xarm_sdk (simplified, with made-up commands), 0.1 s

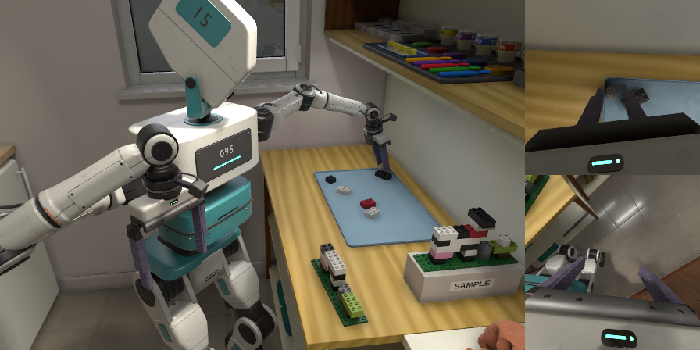R 278 -290 262, 0 0 -100, 0 -100 0, 128. L 232 852 41, 19 29 -94, 83 -55 0, 43. Base. Camera 822 -655 775, -58 68 -45, 77 64 -2
right.set_servo_cartesian([278.0, -290.1, 262.4, -180.0, 0.0, 0.0])
right.set_gripper_position(850)
left.set_servo_cartesian([231.8, 852.5, 41.3, -179.9, -20.0, 56.5])
left.set_gripper_position(287)
base.move(0.0, 0.0, 0.0)

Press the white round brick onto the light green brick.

left.set_servo_cartesian([230.9, 852.0, 31.3, -179.8, -20.0, 56.5])
left.set_gripper_position(134)
